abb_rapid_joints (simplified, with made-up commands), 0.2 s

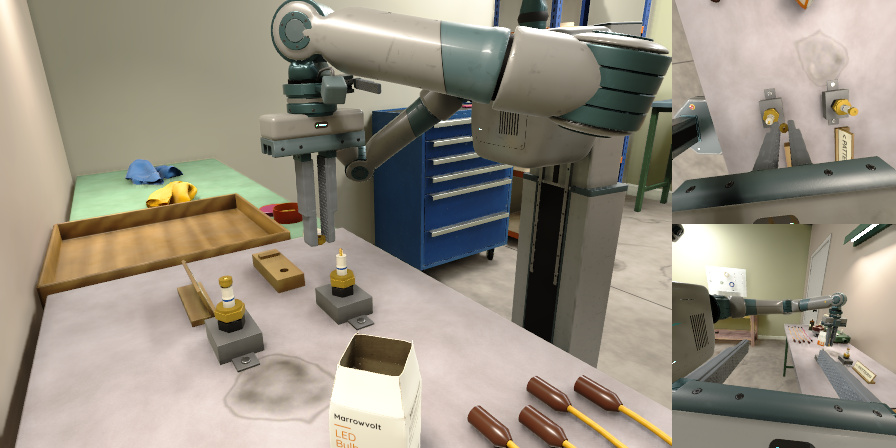R joints 37 34 -1 122 -58 80 -23, 455 -135 291, -11 99 -10, 99 10 -8, 128. L joints 89 45 -76 81 -93 103 137, 689 352 124, 1 -1 -100, 98 19 1, 15. Torso joints 691. Camera 834 904 333, -28 -90 -32, -95 31 -5
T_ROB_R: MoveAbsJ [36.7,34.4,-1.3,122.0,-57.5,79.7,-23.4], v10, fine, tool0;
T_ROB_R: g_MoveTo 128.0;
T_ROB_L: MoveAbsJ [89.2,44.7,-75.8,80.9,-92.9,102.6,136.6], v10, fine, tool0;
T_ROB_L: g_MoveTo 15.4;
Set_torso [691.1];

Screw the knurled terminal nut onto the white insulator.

T_ROB_R: MoveAbsJ [36.2,34.3,-1.2,122.1,-57.7,79.8,-23.9], v10, fine, tool0;
T_ROB_L: MoveAbsJ [88.2,47.9,-75.7,87.6,-91.8,102.5,163.3], v150, fine, tool0;
T_ROB_L: g_MoveTo 10.8;
Set_torso [695.2];
